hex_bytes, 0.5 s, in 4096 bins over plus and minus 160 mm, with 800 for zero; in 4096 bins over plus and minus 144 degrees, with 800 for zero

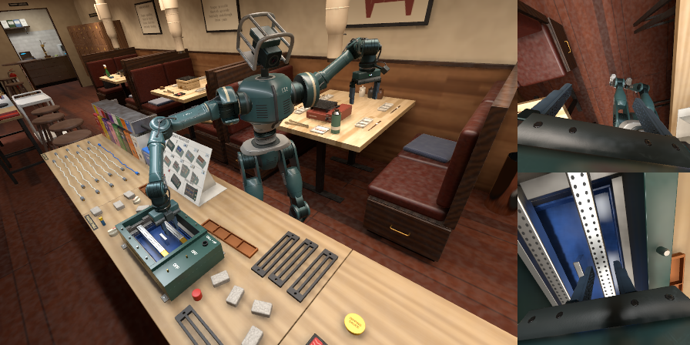R -443 753 785, 0 100 0, 69 0 72, 35. L 434 382 1140, 0 100 0, -95 0 -32, 110. Base. Camera 814, -5 54 84, 100 9 0

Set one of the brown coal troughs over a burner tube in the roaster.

7D28244698007FF7C8AD7800800800800800800000800800800
